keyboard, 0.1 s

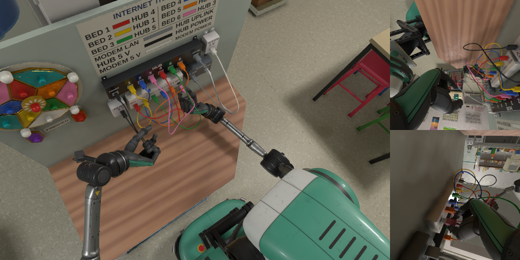R 38 881 550, -37 -82 44, -80 5 -59, 2, tips 16 36 123, 16 60 125, 7 45 63, -10 43 56, -22 41 51. L -67 717 288, 47 6 88, -35 -90 25, 17, tips 15 -24 125, 16 -69 126, 6 -43 74, -10 -40 66, -21 -39 60. Base. Camera 1099, 9 92 39, 100 -9 0

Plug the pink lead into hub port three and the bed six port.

R> a1 w1 x2
